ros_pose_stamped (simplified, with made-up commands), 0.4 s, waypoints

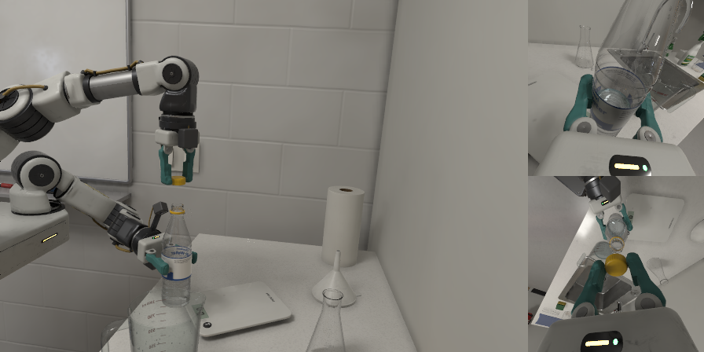R 539 -41 1240, 0 0 -100, 60 80 0, 30. L 543 -43 1059, 85 -51 -11, -52 -86 0, 59. Camera 788 -735 1402, -11 97 -21, 99 12 6
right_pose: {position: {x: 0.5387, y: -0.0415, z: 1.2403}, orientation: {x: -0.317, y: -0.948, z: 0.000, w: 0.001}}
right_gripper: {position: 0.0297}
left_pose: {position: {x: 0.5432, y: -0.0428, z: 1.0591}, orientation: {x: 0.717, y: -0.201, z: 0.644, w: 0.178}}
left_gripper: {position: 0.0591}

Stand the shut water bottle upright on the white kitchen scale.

right_pose: {position: {x: 0.5382, y: -0.0399, z: 1.2139}, orientation: {x: -0.317, y: -0.948, z: -0.001, w: -0.007}}
right_gripper: {position: 0.0219}
left_pose: {position: {x: 0.5431, y: -0.0428, z: 1.0595}, orientation: {x: 0.717, y: -0.201, z: 0.644, w: 0.178}}
left_gripper: {position: 0.0550}
